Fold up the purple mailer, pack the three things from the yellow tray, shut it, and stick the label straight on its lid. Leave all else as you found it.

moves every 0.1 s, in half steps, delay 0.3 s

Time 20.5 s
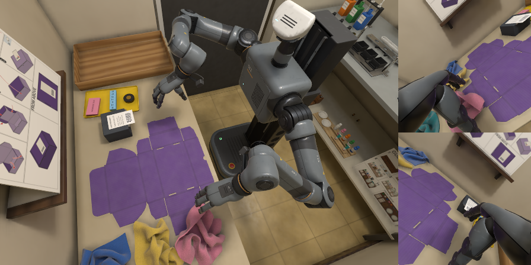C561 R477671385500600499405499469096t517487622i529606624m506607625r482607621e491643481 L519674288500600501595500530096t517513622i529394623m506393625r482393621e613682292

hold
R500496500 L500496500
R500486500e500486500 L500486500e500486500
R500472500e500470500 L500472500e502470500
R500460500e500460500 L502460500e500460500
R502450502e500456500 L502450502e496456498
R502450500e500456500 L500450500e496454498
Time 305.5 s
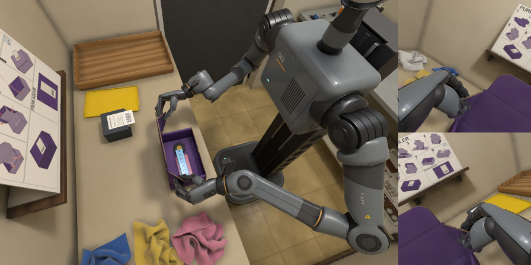C561 R469669364468542415406500535000t517537623i524552625m506551624r487551621e573675452 L489670301425543551557500582000t517461623i524446624m506446624r487447620e620654261

R523510465498524500500e511506462 L503514536502476498500
R519512465498520500500t501512496i499490497m500495498r500499500e495506474 L501514534502480498500
R517512465500518498500e483506480 L497516532502482498500t501491497
R515512466500516498500e485506476 L495516530502482498500t501489496
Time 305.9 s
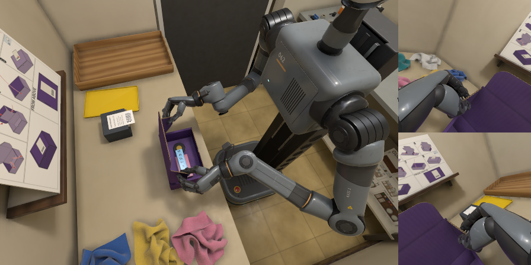C561 R474670361448543426418499557001t517537623i524555625m506553625r487550621e583679438 L492671306415542532536501593001t517461623i524443625m506444624r487447620e619666273

R521524473500510498500e504502486 L507528530502490498500
R534540485e524494511 L523544529502500498500
R538550495498492496500e529488533 L531552523502508498500
R534554501498486496500 L528554515502512498500
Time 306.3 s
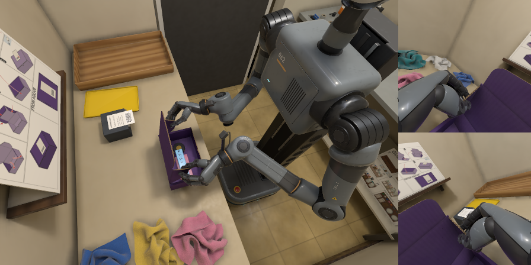C561 R478671358433541438431498573005t518537623i525560627m506557627r487549621e583680432 L493672311410541514516501599003t518460623i525439626m506442626r487447620e615674285

R520550503500480496500 L520550505502518496500
R508540508500474496500 L514540498504526496500
R504526506500478496500 L506528496504524498500
R502514500500486496500 Le514488488
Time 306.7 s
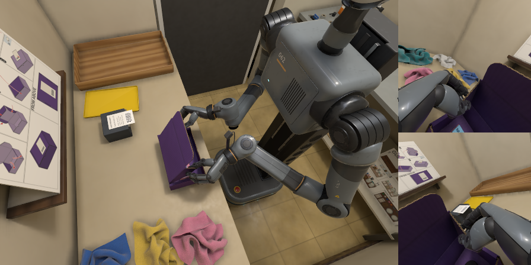C561 R485680360435541436429499571005t517537623i525562627m506557627r487549621e589677441 L500682313410541515518501598004t518460622i525438626m506442626r487447620e623671283

hold
L496506506
Rt503512497r500499500
Rt503511497i499485495 Lt502489497i499512496m500507497
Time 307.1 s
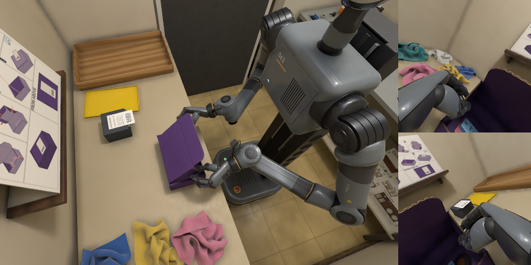C561 R486684362442542430423499564006t516536623i525561627m506557627r487549621e589675447 L502685312412541525527501596005t517462623i525439626m506441626r487447620e627667279

R500502496t503509498i499486496m500492497 L498504502t502491498i499510497r500499500e506500502
R500500498t503507498i499487496m500493497 L498500502t501494499i499507498m500505498e510500506
R502500498t502506498i499488496 L498500502t500498499i500502499m500501499r500500501e506498502
Rt502506499i499489497 Lt500499499i500499500m500499500r500499500e502498498
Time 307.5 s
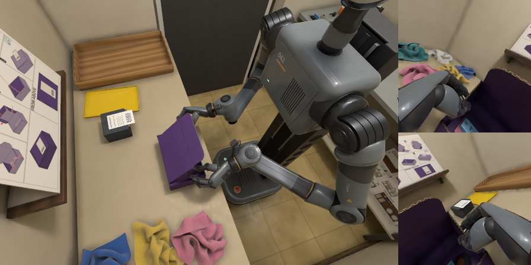C561 R486684362442542430422499563007t517536623i525560627m506557627r487548621e589675447 L502685312412542525528501596005t517462623i525439626m506441626r487447620e627667279

Rt501506499i499490497m500495498 Lt500500499i500499500m500498500
Rt501506499 Lt500501500i500499500m500498500r500498500
Rt501506499 Lt500502500i500498500m500497500r500497500
Ri499491497 Lt500507500i501495499m500493500r499491500
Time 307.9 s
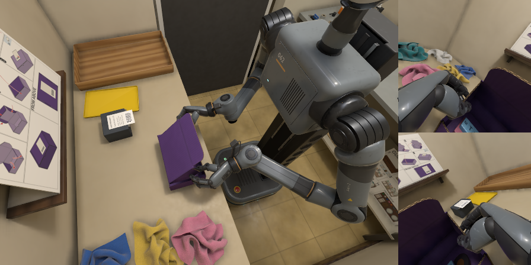C561 R486684362443542429422499562008t518534624i525560627m506556627r487548621e589675448 L502685312413542526529500596008t517463623i525437626m506440626r487446620e628668281

Lt500512500i501490498m500490499r499486500
Rt500506498 Li501492498m500493499r499488501
L500500500
Rm500498499 Li500501500
Lt500501501i500504501
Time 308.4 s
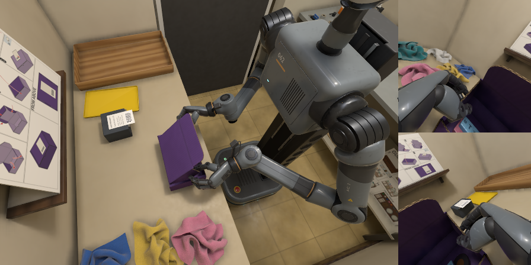C561 R486684362443542429422499562007t518533624i524559626m506555626r487548621e589675448 L502686312413542527529500596022t517470623i526431625m506433625r486437620e628668280

hold
L506500496i500504500e510500506
L514498496e522498513
L524496503e535496521
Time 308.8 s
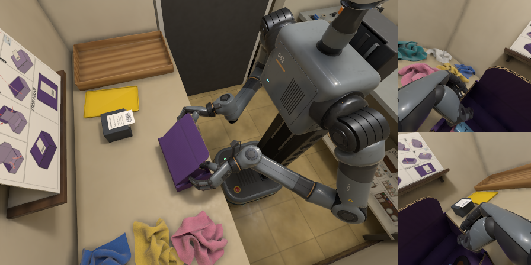C561 R486684362444542429421500562004t518535623i524557626m506554626r487548621e589675448 L502685312413542527529500596031t517476623i526427625m506430625r485430621e628668280

L536496509t500503500i500498500m500498500r500497500e538490515
L548494507t500508500i501491500m500492500r499491500
L550492493500504498500t500514500i501486500m500487500r499488500
L535484455500514492500t500517500i502483500m500484500r499486500e557448478
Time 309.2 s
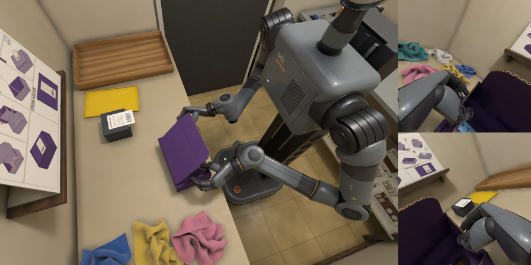C561 R486684362444543429421500562004t518535623i524557626m506554626r487548621e589675448 L505685312413542527530500596030t517476624i526431625m506430625r485430621e633667283

L514476424502526484500t500518500i502483500m500483500r499484500e551434462
L496472422501530482500t500518500i502483500m500483500r498482500e516420425
L482476437501530482500t500517498i501485499m500483500r498483500e479410401
Rt499504499i500495498 L475482457501530482500r499488499e459406403
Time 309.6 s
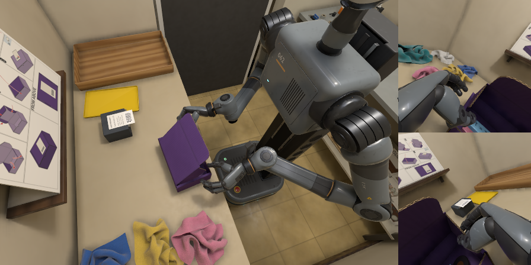C561 R486684362444542429421500562004t518535623i524556626m506554626r487548621e589675448 L515682306418546533536498593063t517493624i527413625m506414625r484415621e646655278

L475486473501528482500i500496499e449404415
L473490481499528482500r500498500e440400426
L469490483499530480500e430394436
L465490483501528480500e424394450
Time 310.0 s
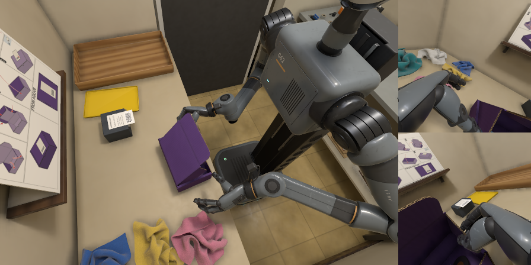C561 R486684362444543429421500562003t518535623i524556626m506554625r487548621e589675448 L513679295433555550555491583096t517511623i529396624m506395625r482396621e642640262

L463490481501526482500
L467490481499526482500
L469492481499524482500
L470492487500524484500
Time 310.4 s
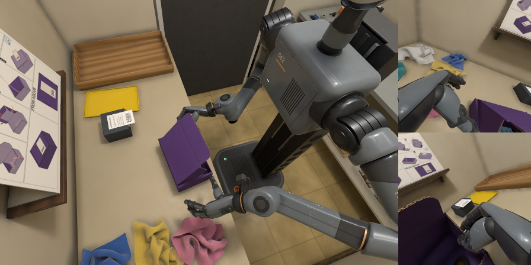C561 R486684362444543429421500562003t518535623i524556625m506553625r487548621e589675448 L507677291454562564570481569096t517512622i529395624m506394625r482394621e627617248

L470492493500524484500
L466494501501526482500
L462496511501530482500
L461496525501532482500
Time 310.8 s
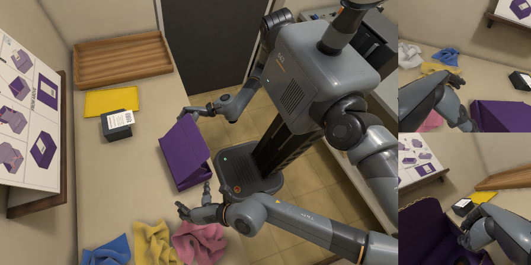C561 R486684362444543429421500562003t518535623i524556625m506553625r487548621e589675448 L500675288479567571580471552096t517512622i529395624m506394625r482394621e610602244

L457498537501530482500
L457502547501530480500
L460506553499530482500
L460508555499530482500
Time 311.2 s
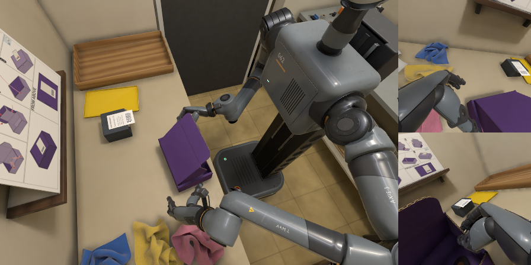C561 R486684362444543429421500562003t518535623i524556625m506553625r487548621e589675448 L492675292505567574585458532096t517512622i529395624m506394625r482394621e595609243

L460508553501528482500
L458506555501528482500
L460506555502530484500
L471504541500522488500
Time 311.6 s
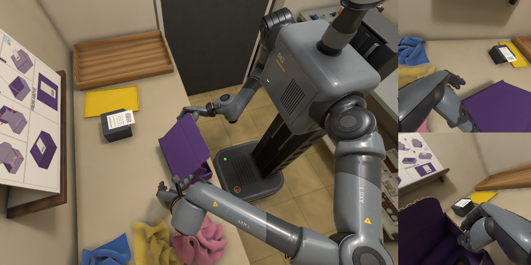C561 R486684362444543429421500562003t518535623i524556625m506553625r487548621e589675448 L485676302528564571584447514096t517512622i529395624m506394625r482394621e580616247

L487502518
L498500502
hold
L502500498500500500500
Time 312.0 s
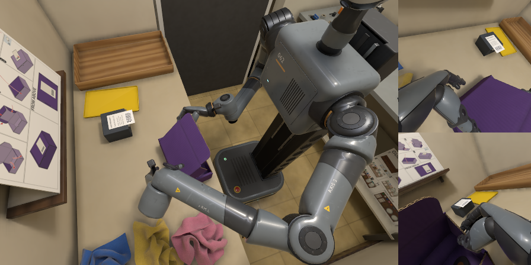C561 R486684362444543429421500562003t518535623i524556625m506553625r487548621e589675448 L478677313550558564577437497096t517512622i529395624m506394625r482394621e561622256

hold
L498504506502502498500
L503520526504506490500
L505534544505512480500
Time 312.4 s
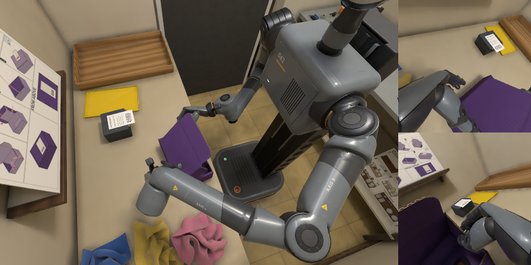C561 R486684362444543429421500562003t518535623i524556625m506553625r487548621e589675448 L478677313551559563577437497096t517512622i529395624m506394625r482394621e560622257

L506540554505516476500
L505538550503512480500
L511528534500504494500
L514514514496498506500e512498488
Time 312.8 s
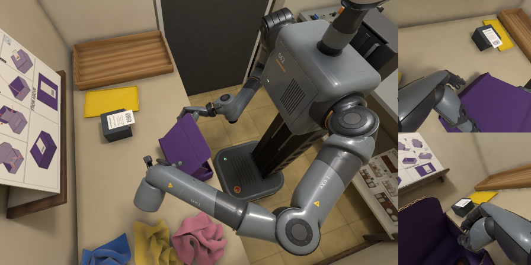C561 R486684362444543429421500562003t518535623i524556625m506553625r487548621e589675448 L479681318558552562571431491096t517512622i529395624m506394625r482394621e555624261

L510506502
hold
L500500502
hold
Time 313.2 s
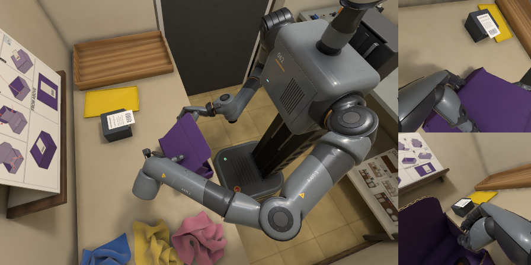C561 R486684362444543429421500562003t518535623i524556625m506553625r487548621e589675448 L481687326565548559566426488096t517512622i529395624m506394625r482394621e552627265

Rt500502500i500497500
Rt500501500i500499500m500499500
Rt500499500i500501500m500501500r500501500
Rt500499500m500502500r500502500
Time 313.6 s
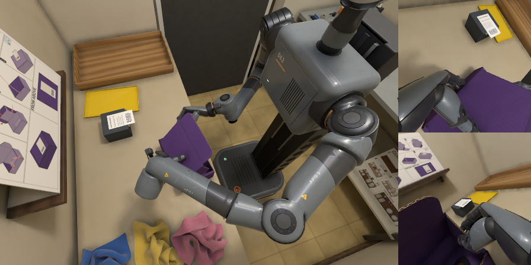C561 R486684362444543429421500562002t518535623i524555625m506553625r487548621e589675448 L481687326564549559567427489096t517512622i529395624m506394625r482394621e552627265

Rt500498500i500502500m500503500r500503500
Rt500497500i500503500m500503500r500503500
Rt500494500i501508500m500508500r499508500
Rt500489500i501513499m500514499r499515500
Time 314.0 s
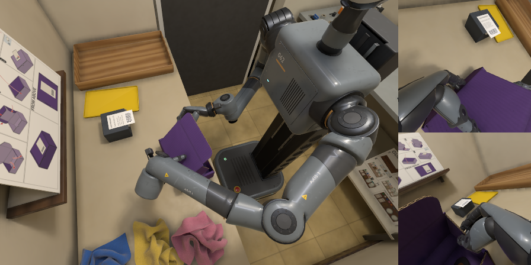C561 R486684362444543429421500562005t518534623i524557626m506554625r487549621e589675448 L481687326564549559567427489096t517513622i529395624m506394625r482394621e552627265

Ri501510499r499512500
Rt499495500r499509500
Rt499500500r499507501
R500500500 Lt500499501
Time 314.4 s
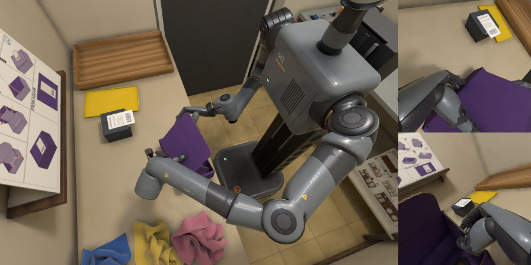C561 R486684362444543429421500562020t517528624i525564625m506563625r486558620e589675448 L481687325564549559567427489096t517513622i529395624m506394625r482394621e552627265

R500498502
R500494506
R504492512
R518492515
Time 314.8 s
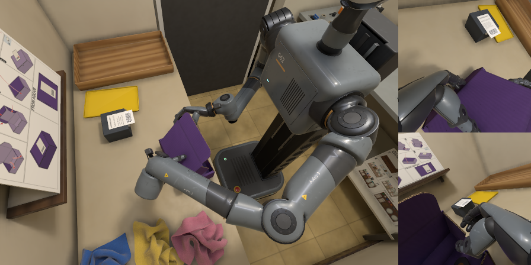C561 R486684362444543429421500562030t517523624i526570624m506570624r485569621e589675448 L481687325564549559567427489096t517513622i529395624m506394625r482394621e552627265

R531494521
R539496529e533476535
R541496531502498502500t500504500i500497500m500497500r500496500e531470541
R534506515514492504500t500506500i500496500m500495500r501494500e515476534
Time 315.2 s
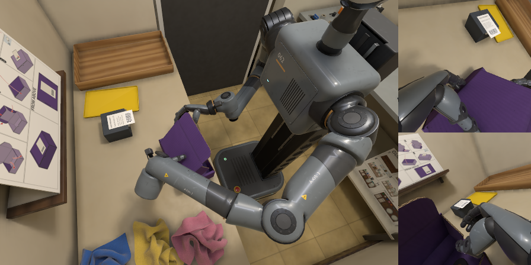C561 R488683364444543429421500562030t517524624i526570624m506570624r485570621e591674450 L481687326564549559567426489096t517512622i529395624m506394625r482394621e552627265

R528514497526486505500i500496500r501494500e497488524
R526518489532484507500t500504500i500496500m500495500r501494500 L500502500
R526518487532482507500t500504500i500496500m500495500r501494499 Lt499499500
R526518487532482507500t500504500i500496500m500495500r501494499 Lt499500499
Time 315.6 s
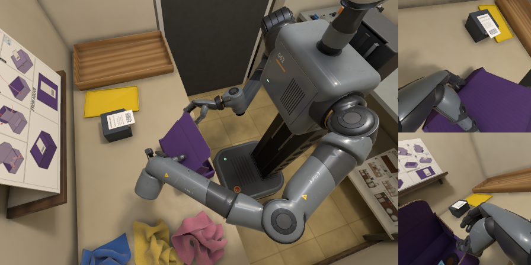C561 R496683369446545429420496559024t517527624i525568625m506567624r486566621e597668457 L481687326564549559567427489096t517512622i529395624m506394625r482394621e552627265

R526516487532482507500t500504500i500495500m500495500r501494500 Lt499502499
R526516485532482507500t500504500i500495500m500495500 Lt499503498
R523516481532482507500t500504500i500495500m500495500r500495500 Lt499504498
R523516477532482507500t500504500i500495500m500495500r500496500
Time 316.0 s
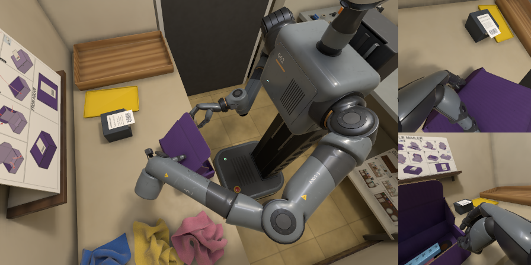C561 R502687367451559436414478545013t517532624i525563625m506561624r486559621e595667461 L481687326564549559567426489096t517512621i529395624m506394625r482394621e552627265

R523516473532482507500t500505500i500495500m500495500e480508497
R521514469530482507500t500505500i500495500m500496500 Lt500501500
R519512465532482507500t500501500i500499500m500499500
R519510463532482507500t501509497i500494498m500497499
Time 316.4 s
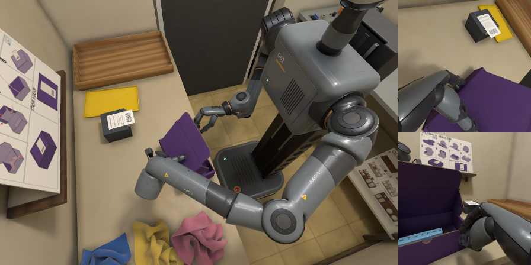C561 R508692363455572446410464526003t517537624i524557625m506555625r487553621e592667461 L481687326564549559567427489096t516516619i529395624m506394625r482394621e552627265

R519512461532482507500t503520492i499488495m500494497
R519512461532482507500t504530485i499482492m500491495
R519512463532482505500t503521491i499487495m500494497
R519512463530482505500t502512495i499492496m500496498
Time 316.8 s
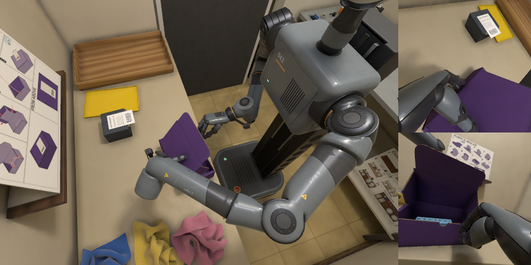C561 R512695356457581460411455504000t517541623i524553625m506552625r487552621e588671458 L481687326564549559567427489096t516517619i529395624m506394625r482394621e552627265

R517512461530484507500t501503499i500497499m500499500e477518467
R511514450524488505500t501499499i500499499m500501500
R502516444514492504500i500499500
R501510464506494502500
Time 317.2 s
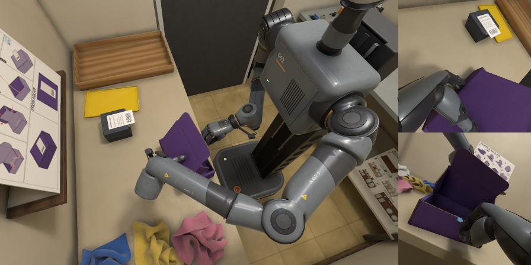C561 R517698347457587477415452478000t516544622i524553625m506550624r487552621e583676449 L481687326564549559567427489096t516517619i529395624m506394625r482394621e552627265

R502502490502498500500t500501500m500499500
Lt501500500
hold
Ri500498499
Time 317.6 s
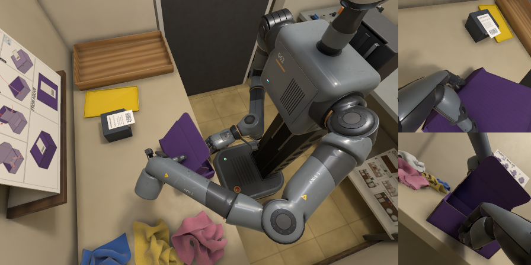C561 R518701338456588483418453468000t517542622i524553625m506551624r487552621e581679441 L481687325564549559567427489096t516517619i529395624m506394625r482394621e552627265

Rt500502499
R498500500 L502500496502498498500
R496500498 L504498494502498494500t500499500
R492500494500502500500 L500498494
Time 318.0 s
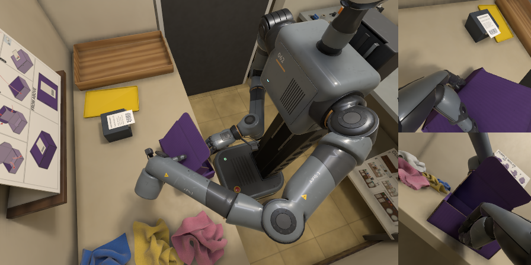C561 R518701338456588483418453469000t516541623i524553625m506551624r487552621e581679441 L481687326564549559567427489096t517518619i529395624m506394625r482394621e552627265

R488500490500504500500 L492500496500502502500t499500500
R486500488500506500500 L488502498498502506500m500501500
R484500486500506500500t500503500 L486502500496504506500
R484500486500508500500 L484502502498504506500
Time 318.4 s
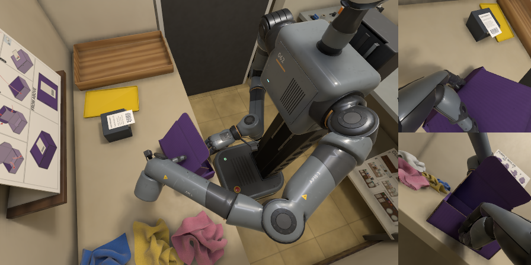C561 R517701338456588484417453469000t516541622i524552624m506550624r487552621e581679440 L481687325565547560565425489096t517517619i529395624m506393625r482394621e552627265

R482500487500508498500 L484502502498504506500t500498501i500501500m500501500r500501500
R482500487500508498500 L484502500496504506500i500501500r500500499
R484500486500506500500 L486504500496504506500i500499500
R488500488500504500500 L490504502498502506500i500499500r500499500
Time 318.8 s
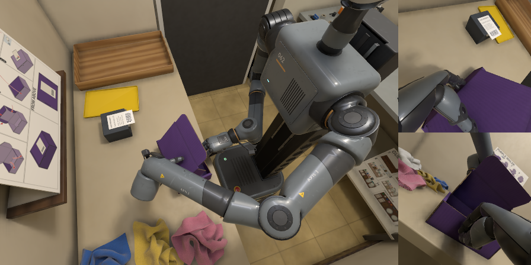C561 R514701335455588486416452474000t516541623i524553624m506549624r487552621e580680435 L478687324564550558568427488096t516519618i529395624m506394625r482394621e550627267

R490500492500504500500 L492504502498502506500
hold
R496500498
R498500498i500498500
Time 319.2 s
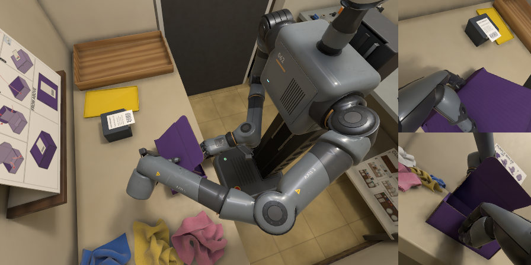C561 R511701333454588488415453478000t516541623i524553625m506549624r487552621e579681430 L475688324564554555570430487096t516518618i529394624m506394625r482394621e548627269

hold
Ri500497499 Lt501498501i500502501m500501500r500502500
L506506500498494506500t501497502
L512510498496486516500t501494503i500501500m500500499r500501500
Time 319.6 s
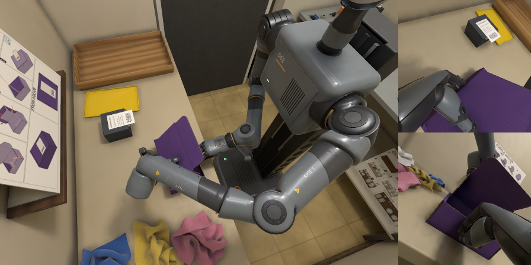C561 R510701332454588488414453479000t516541623i524553625m506549624r487552621e579681429 L474688324564555554571431487096t516519618i529395624m506394625r482394621e548627270

Rt501502499 L516512500497482520500t501490505i500502501m500499500r500502500
L514512504497486520500t501483506i500505501m500502500
R497498526502498500500 L508512506498490516500t501492503i500501500
R494494566502494498500 L504508504t500495502
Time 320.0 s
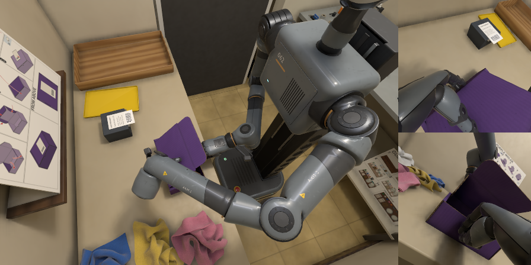C561 R510701332454588488414453479000t516541623i524552625m506550624r487552621e579681429 L475689323556560557576436492096t516518619i529397624m506395624r482396621e551627266

R489490588500486498500e501480600 Li500499500
R483488591498478500500e487468614 Lt499496501
R477488587500474500500e479456617
R472488581500470500500e473444615
